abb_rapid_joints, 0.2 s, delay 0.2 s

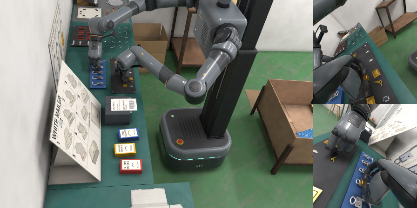R joints 70 33 -63 68 97 -58 -37, 665 -2 21, -1 -1 -100, 23 97 -1, 0, tips 17 34 107, 25 55 109, 6 45 63, -14 42 56. L joints 43 53 -46 107 86 -65 -34, 536 88 8, 0 2 -100, -10 99 2, 4, tips 18 -31 108, 25 -61 108, 6 -44 75, -13 -41 67. Torso joints 546. Camera 688 1323 1040, -20 -69 -69, -98 17 11
T_ROB_R: MoveAbsJ [69.9,32.7,-63.5,68.3,96.8,-58.0,-36.6], vmax, fine, tool0;
T_ROB_R: g_MoveTo 0.0;
T_ROB_R: Set_thumb [17.2,34.0,107.2];
T_ROB_R: Set_index [24.7,55.3,109.1];
T_ROB_R: Set_middle [5.6,45.3,63.2];
T_ROB_R: Set_ring [-13.5,42.5,56.5];
T_ROB_L: MoveAbsJ [43.0,52.6,-45.9,107.3,86.3,-65.4,-33.8], vmax, fine, tool0;
T_ROB_L: g_MoveTo 4.4;
T_ROB_L: Set_thumb [17.6,-31.4,108.0];
T_ROB_L: Set_index [25.2,-61.1,108.3];
T_ROB_L: Set_middle [5.6,-43.6,74.6];
T_ROB_L: Set_ring [-13.1,-40.5,66.6];
Set_torso [545.8];

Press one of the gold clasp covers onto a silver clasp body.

T_ROB_R: MoveAbsJ [69.9,32.9,-63.5,68.4,96.7,-57.9,-36.5], vmax, fine, tool0;
T_ROB_R: Set_thumb [18.2,39.2,105.2];
T_ROB_R: Set_index [24.7,49.4,105.9];
T_ROB_R: Set_middle [5.6,44.8,63.4];
T_ROB_R: Set_ring [-13.4,42.5,56.4];
T_ROB_L: MoveAbsJ [42.9,52.5,-46.0,107.2,86.2,-65.3,-33.9], vmax, fine, tool0;
T_ROB_L: g_MoveTo 4.7;
T_ROB_L: Set_thumb [17.7,-31.5,108.0];
T_ROB_L: Set_index [25.2,-61.9,109.3];
T_ROB_L: Set_middle [5.6,-43.6,74.7];
T_ROB_L: Set_ring [-13.2,-40.5,66.7];
